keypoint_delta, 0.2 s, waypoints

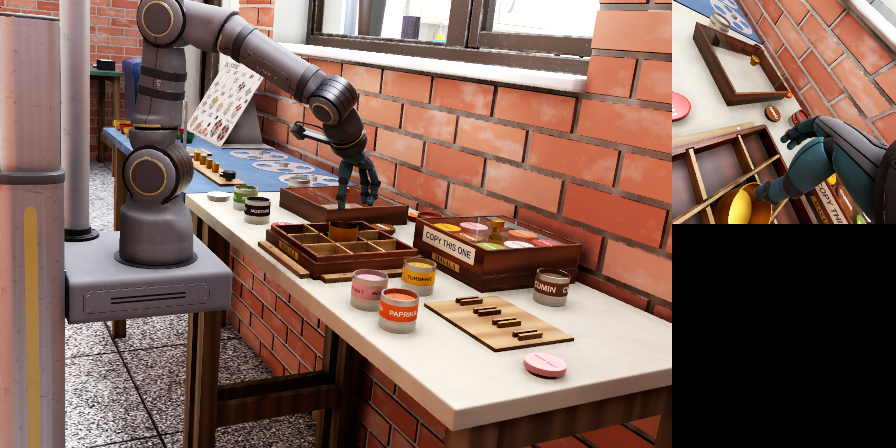R 59 280 1276, 0 100 2, 61 -2 79, 62, tips 13 2 105, 18 77 106, 3 77 105. Base. Camera 1175, 2 25 97, 100 -9 0

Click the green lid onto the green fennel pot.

R520495569490500505513500496t500500500i500500500m500500500
